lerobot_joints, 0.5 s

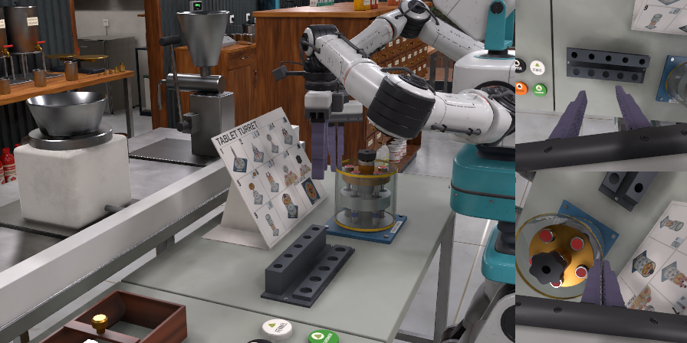R joints 122 1 -119 86 -52 70 134, 429 26 165, -3 -1 -100, 91 41 -3, 4. L joints 124 71 -101 117 110 -103 63, 360 325 249, 0 0 -100, 26 -97 0, 54. Torso joints 342. Base. Camera -76 1468 614, 43 -85 -29, -89 -45 -2
{"right_j1.pos": 121.5, "right_j2.pos": 1.4, "right_j3.pos": -119.0, "right_j4.pos": 85.5, "right_j5.pos": -52.1, "right_j6.pos": 70.1, "right_j7.pos": 134.4, "right_grip.pos": 3, "left_j1.pos": 124.1, "left_j2.pos": 71.0, "left_j3.pos": -101.2, "left_j4.pos": 117.4, "left_j5.pos": 109.9, "left_j6.pos": -103.5, "left_j7.pos": 62.6, "left_grip.pos": 42, "t1.pos": 341.9, "forward.pos": 0.0, "left.pos": 0.0, "turn_left.pos": 0.0}

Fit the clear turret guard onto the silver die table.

{"right_j1.pos": 121.4, "right_j2.pos": 1.4, "right_j3.pos": -119.2, "right_j4.pos": 85.7, "right_j5.pos": -52.3, "right_j6.pos": 69.7, "right_j7.pos": 134.5, "right_grip.pos": 11, "left_j1.pos": 124.1, "left_j2.pos": 71.0, "left_j3.pos": -101.2, "left_j4.pos": 117.4, "left_j5.pos": 109.9, "left_j6.pos": -103.5, "left_j7.pos": 62.7, "left_grip.pos": 42, "t1.pos": 342.0, "forward.pos": 0.1, "left.pos": 0.0, "turn_left.pos": 0.0}
